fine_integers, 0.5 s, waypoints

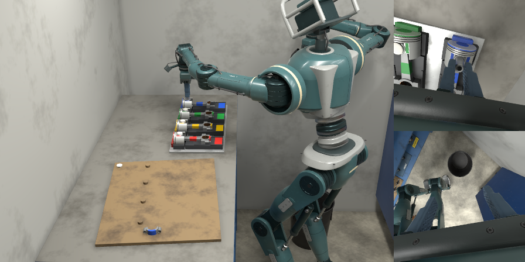R 292 -370 183, 0 -1 -100, 0 -100 1, 80. L 626 131 94, -1 0 -100, 64 -76 0, 15. Base. Camera -884 1530 1025, 63 -61 -48, -71 -71 -4
29247,-36980,18306,31359,-41,28,8016,62602,13110,9410,-29493,-10762,80,1464,0,0,0

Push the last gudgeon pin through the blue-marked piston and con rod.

29245,-36977,18307,31358,-39,27,8016,62606,13113,7934,-29490,-10767,71,0,-9,14,0
